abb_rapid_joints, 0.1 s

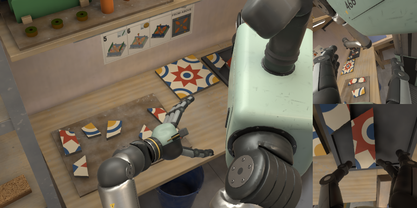R joints -13 5 78 102 44 -109 22, 30 -636 48, -2 -2 -100, -78 -62 2, 60, tips 0 -41 145, 23 80 144, 0 37 147, -23 80 144. L joints 35 38 -40 136 -71 32 107, 203 -27 371, -63 -74 -25, -53 64 -56, 126, tips 0 76 145, 23 -74 147, 0 -74 147, -23 -74 147. Torso joints 917. Camera 207 641 1190, 10 -66 -74, -99 -16 0
T_ROB_R: MoveAbsJ [-13.2,5.0,77.6,102.5,44.1,-108.6,21.8], vmax, fine, tool0;
T_ROB_R: g_MoveTo 60.3;
T_ROB_R: Set_thumb [0.0,-40.7,145.0];
T_ROB_R: Set_index [23.0,79.9,143.6];
T_ROB_R: Set_middle [0.0,37.3,146.9];
T_ROB_R: Set_ring [-23.0,79.7,143.8];
T_ROB_L: MoveAbsJ [35.0,37.6,-40.2,135.5,-70.9,32.2,106.6], vmax, fine, tool0;
T_ROB_L: g_MoveTo 126.1;
T_ROB_L: Set_thumb [0.0,75.7,144.9];
T_ROB_L: Set_index [23.0,-74.1,146.5];
T_ROB_L: Set_middle [0.0,-74.1,146.5];
T_ROB_L: Set_ring [-23.0,-74.1,146.5];
Set_torso [916.9];

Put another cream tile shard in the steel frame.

T_ROB_R: MoveAbsJ [-15.4,4.5,75.0,106.6,43.9,-112.1,24.7], vmax, fine, tool0;
T_ROB_R: g_MoveTo 64.2;
T_ROB_R: Set_thumb [0.0,-42.6,145.0];
T_ROB_R: Set_index [23.0,102.6,129.2];
T_ROB_R: Set_ring [-23.0,102.5,129.3];
